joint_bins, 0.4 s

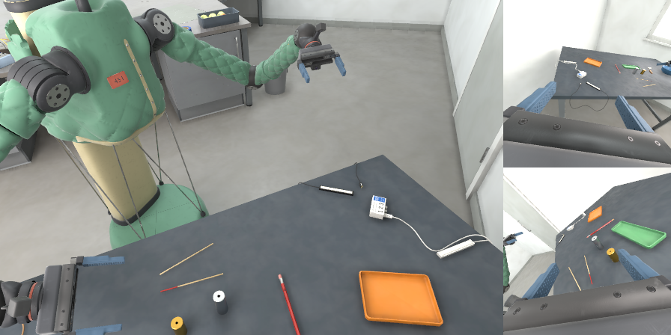R joints -22 63 31 112 -62 47 -28, 653 -573 914, 70 65 -29, 55 -75 -36, 110. L joints 29 44 -9 119 -101 58 -17, 771 261 1007, 61 -74 -28, -78 -63 -4, 110. Torso joints 538. Camera 1057 -696 1471, -40 64 -65, 88 48 -7

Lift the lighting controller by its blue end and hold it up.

128 127 128 128 128 128 127 255 127 128 128 128 128 128 128 255 152
